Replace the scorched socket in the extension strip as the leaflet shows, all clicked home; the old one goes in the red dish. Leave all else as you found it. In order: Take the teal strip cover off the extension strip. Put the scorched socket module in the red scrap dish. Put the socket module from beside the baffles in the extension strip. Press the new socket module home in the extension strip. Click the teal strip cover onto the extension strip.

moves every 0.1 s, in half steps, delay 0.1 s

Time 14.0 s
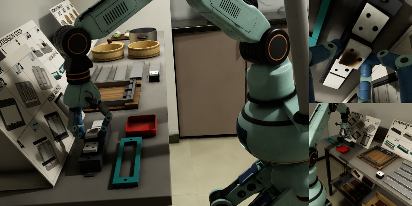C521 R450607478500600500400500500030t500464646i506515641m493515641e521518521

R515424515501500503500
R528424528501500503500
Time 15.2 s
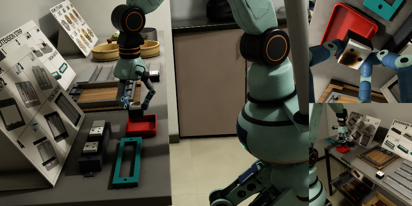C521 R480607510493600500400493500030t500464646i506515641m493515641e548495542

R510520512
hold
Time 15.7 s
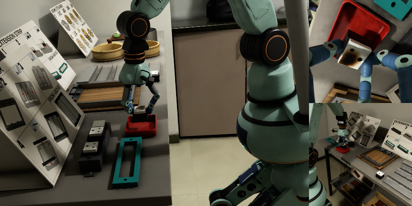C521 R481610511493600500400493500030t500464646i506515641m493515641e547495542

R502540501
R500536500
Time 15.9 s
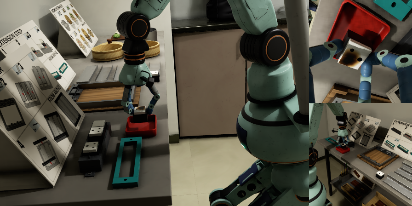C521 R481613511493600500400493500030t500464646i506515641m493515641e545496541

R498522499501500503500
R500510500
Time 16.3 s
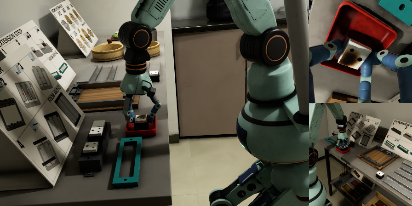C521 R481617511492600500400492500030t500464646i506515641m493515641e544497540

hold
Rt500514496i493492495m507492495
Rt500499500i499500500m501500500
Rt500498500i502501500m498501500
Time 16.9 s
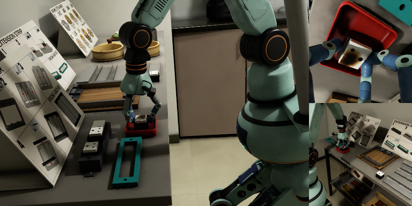C521 R481617511492600500400492500034t500462646i508516641m492516641e544497540

Rt500491500i521505504m479505504
Rt500497500i521503504m480503504
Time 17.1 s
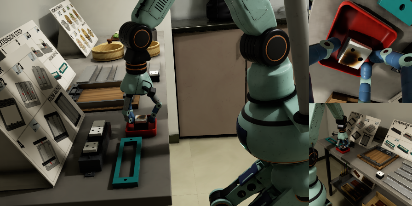C521 R481617511492600500400492500050t500455646i519520643m481520643e544497540

Rt500504500i515501503m486501503
Rm492500502
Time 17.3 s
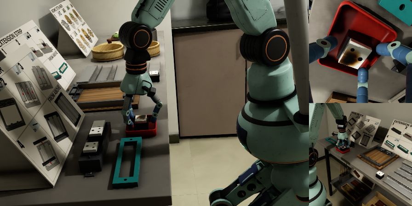C521 R481617511492600500400492500062t500456646i530520645m470520645e544497540

Ri505500501m495500501
hold
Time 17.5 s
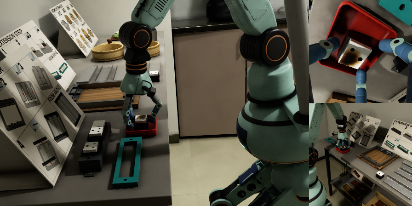C521 R481617511492600500400492500064t500459646i534520646m467520646e544497540

hold
R501476503
R502454510499504497500
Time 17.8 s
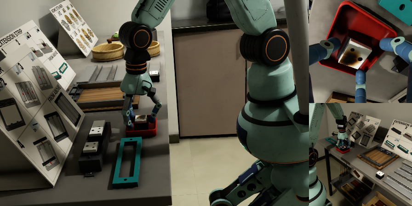C521 R481617511492600500400492500064t500459646i535520646m466520646e545496541

R504460543498514495500
R507476581498526490500
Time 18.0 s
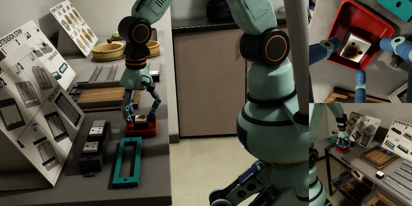C521 R481611513493600500400493503065t500459646i535520646m466520646e548494543

R508486601499534488500
R509490607499540486500
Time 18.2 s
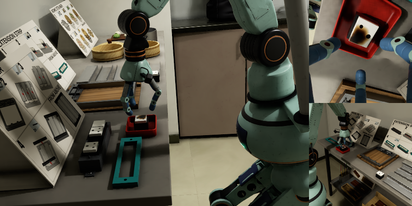C521 R482609524497600500401497514065t500459646i535520646m466520646e550493546

R510492609497544485500m499500500
R509494608497546485500
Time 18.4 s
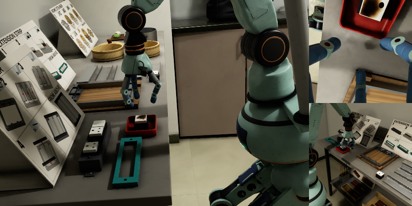C521 R484608536502600498404503530065t500459646i535520646m466520646e551493549

R508496610495548484500
R509498611492550485500
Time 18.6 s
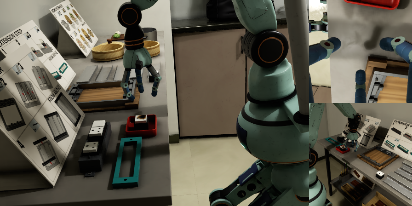C521 R485607548507600495412509546065t500459646i535520646m465520646e549493552

R509498611491550486500
R509498611490552485500
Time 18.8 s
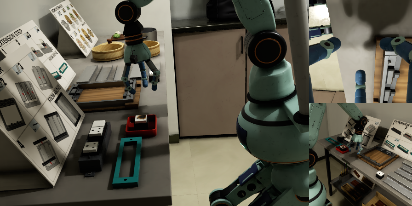C521 R486607560511599489423516562065t500459646i535520646m465520646e547494556

R509500608489550487500
R510500609488550489500
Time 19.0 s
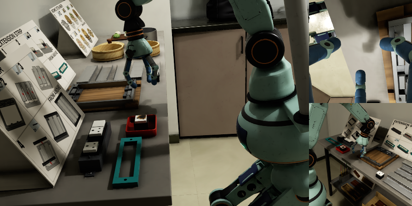C521 R487607572514597482437523575065t500459646i535520646m465520646e544496561

R510500609488550489500
R509502611487548491500
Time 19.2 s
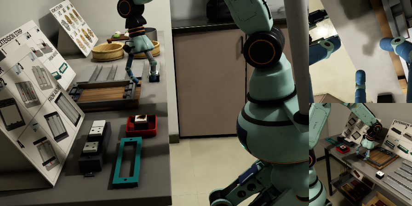C521 R489607584513596474454529584065t500459646i535520646m465520646e542498567

R511504612487544495500
R512504610487542495500
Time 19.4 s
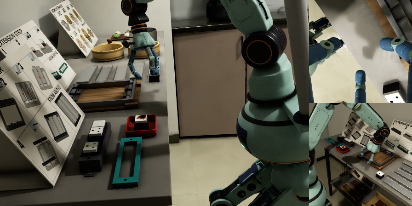C521 R489607596511594466471535589065t500459646i535520646m465520646e540501574

R511504603488538496500
R510506593489532499500
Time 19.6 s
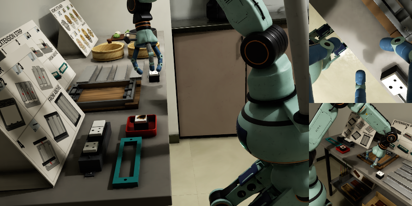C521 R491607608506591460486541590065t500459646i535520646m465520646e538505582

R508508574494524499500
R507510556496516500500
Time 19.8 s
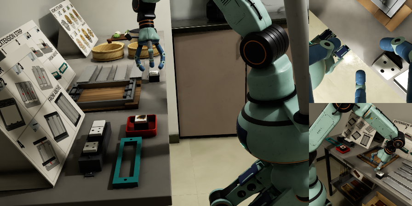C521 R492608618502590456496544590065t500459646i535520646m465520646e538508588

R503508529497508501500
hold
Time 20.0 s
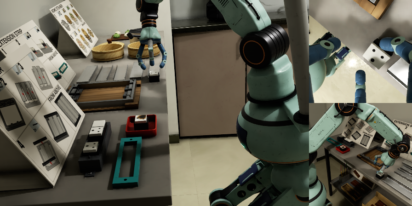C521 R492609623500589454500546589065t500459646i535520646m465520646e538510591

hold
hold
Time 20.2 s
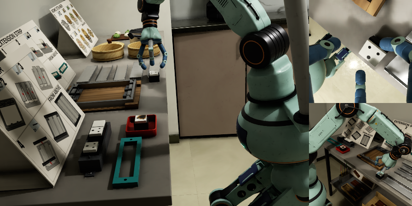C521 R492609623499589454501546589065t500459646i535520646m465520646e538510591

R498520499
R498540499t500504500i496497500m504498500
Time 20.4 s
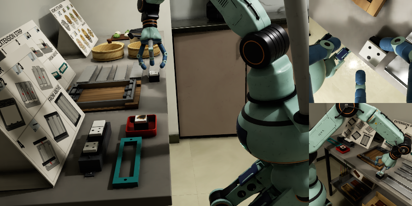C521 R492609623499589454501546589065t500459646i535520646m465520646e537510592

R500540500
R503530499t500504500m504498500
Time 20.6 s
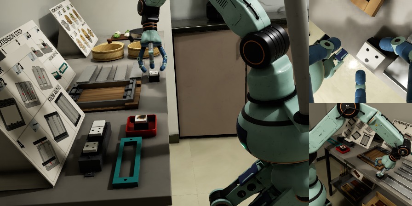C521 R492614623500589454500546589061t500461646i533519646m466519646e536512593

R501516498t500504500i496498500m504498500
R500506500t500500501i499500500m500499500
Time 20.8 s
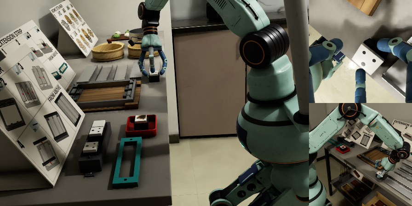C521 R492617623500589454501546589057t500463646i531518646m469518646e535513594

Rt500504500i495497499m505497499
Rt500504500i496498500m503498500
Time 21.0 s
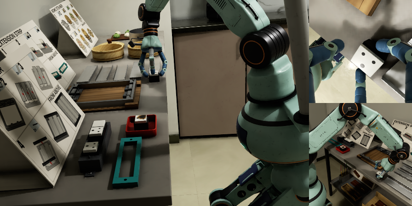C521 R492617623499589454500546589054t500464647i530517646m470517646e535513594

Rt500511500m508495501
Rt500505500i501501501m499501501
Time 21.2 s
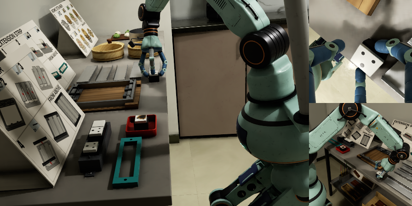C521 R492617623499589454500546589049t500468646i528516646m472516646e535513594

Rt500505500i501501500
Rt500501499i496498499m505498498
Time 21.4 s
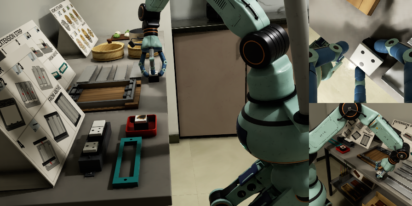C521 R492617623499589454500546589045t500473647i528516647m472515647e535513594

Rt500505498i490495497m511494497
Rt500509496i484491494m517491494
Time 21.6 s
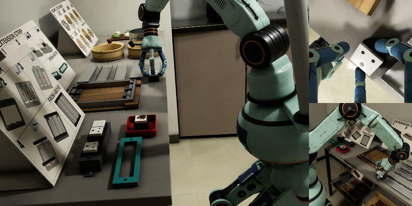C521 R492617623499589454500546589044t500474646i528515647m473515647e535513594

Rt500510496i483491493m517491493
Ri484493494m516494494
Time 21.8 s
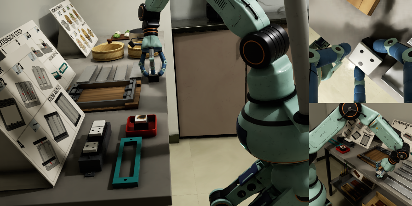C521 R492617623499589454500546589036t500479644i527512646m474511646e535513594

Rt500503499i483496494m517495494
Rt500501500m517496494
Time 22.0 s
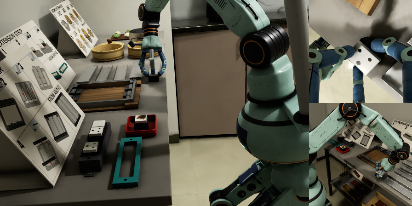C521 R492617623499589454500546589033t500482643i527510646m474510646e535513594

hold
Rm517497494
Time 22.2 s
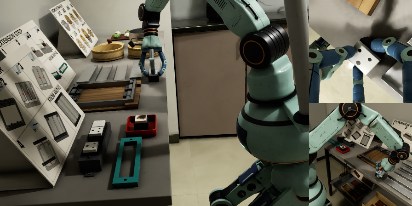C521 R492617623499589454500546589034t500482643i527510646m474510646e535513594

hold
Ri482497494
R498496499i482498494m518497494
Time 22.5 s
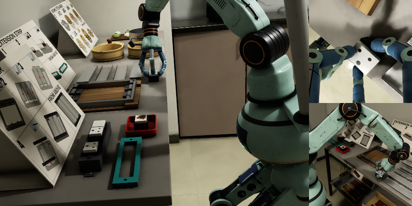C521 R492617623499589454500546589034t500482643i527510646m474510646e535513594

R498478495500494500500m518498494
R495460484500486500500
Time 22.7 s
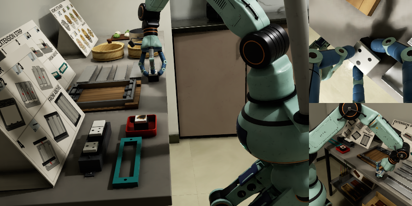C521 R492615623500589454499546589034t500482643i527511646m474510646e536512593

R487452455500472500500
R478454425498458499500i482498494m518498494
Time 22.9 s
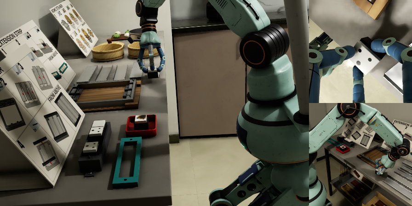C521 R491610618505589455490545589033t500482643i527511646m474510646e536510589

R473462409498450499500
R472472404498446499500m518499494
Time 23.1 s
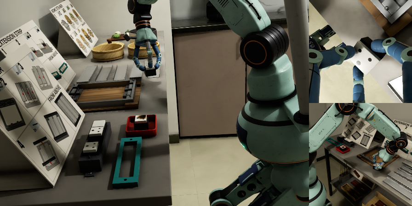C521 R488606608513589456474546585033t500482643i527511646m474510646e535508583

R470478398498440499500i482499494
R470482398497438501500t500500501
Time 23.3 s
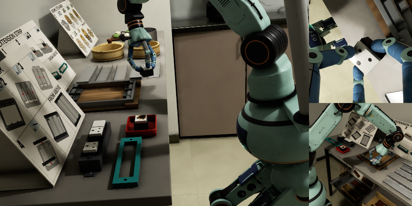C521 R485603597523589460455546577033t500482643i527511646m474511646e533507577

R470488398497436501500
R472490399498434499500t500499500
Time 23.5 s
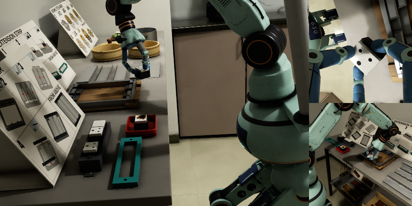C521 R482602586532589467438546563034t500482643i526512646m474511646e530506571

R472490399498434499500
R472492402496436498500
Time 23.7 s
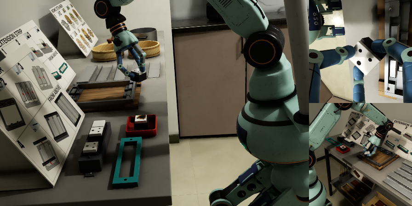C521 R479601575540588476424547545034t500482643i526512646m474511646e528507565

R472494404496434498500
R472496402498434499500t500499501m519499494
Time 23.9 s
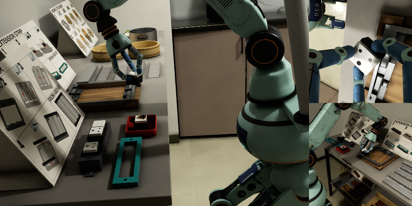C521 R476600565546588486415548523034t500482643i526512646m474511646e525508559

R474498403498434499500
R475498406498434499500
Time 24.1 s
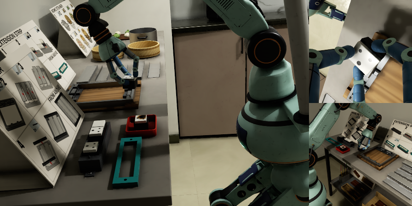C521 R473600554548588498412548501034t500481643i526512646m474511646e523510553

R475498406498434499500
R476498404499434497500
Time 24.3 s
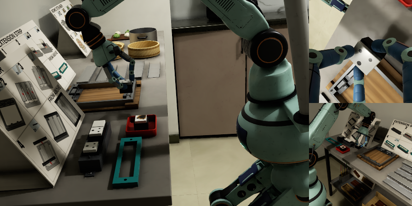C521 R470599544547587510415549478035t500481644i527512646m474511646e521512546

R476500404499436497500
R475502401498434499500
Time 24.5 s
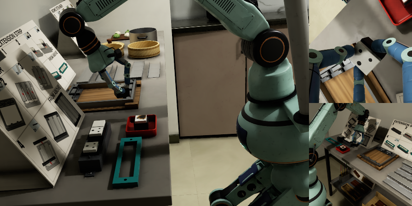C521 R468599534544587522424550458035t500481644i527512646m474511646e519515539

R476502399500434500500m519498493
R477500398500434500500
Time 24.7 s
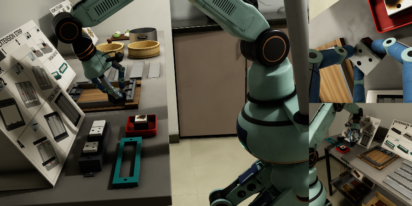C521 R465599523537587533437550440035t500481644i527512646m474511646e518517531

R475502397501436498500
R474504398501438498500t500499500
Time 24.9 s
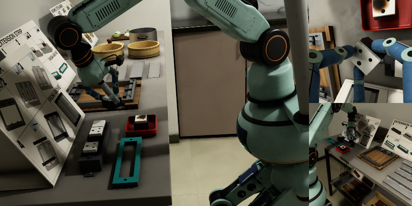C521 R462599511529586542454550427035t500481644i527512646m474511646e518521523

R474506398498442499500i481499494
R476508399500446500500
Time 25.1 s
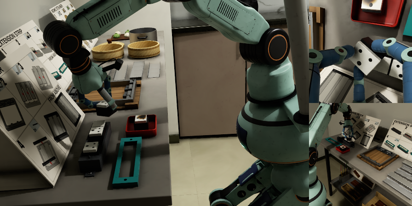C521 R458600500519586547473551418035t500481644i526512646m474511646e518525516

R477508406500450500500
R480508417500458500500t500503499i484494495m516494494
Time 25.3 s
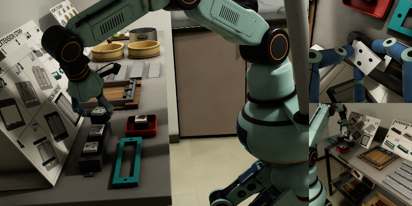C521 R456601490510586550489551415035t500481644i526512646m474511646e518530509

R484510435499470502500
R488510453499480502500i484494494
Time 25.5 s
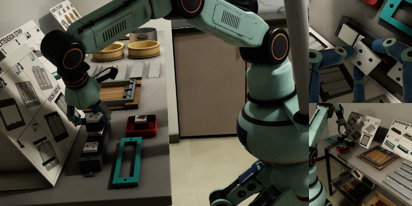C521 R454602482504586551500551414034t500482643i526511646m474510646e518535504

R494506477500490500500i484496494m517496494
Rm517497494
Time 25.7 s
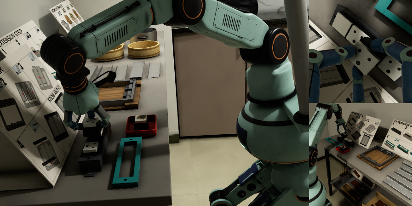C521 R453602479502586551504551414033t500482643i526510646m474509646e518537502

hold
R499500502499500502500i484497495
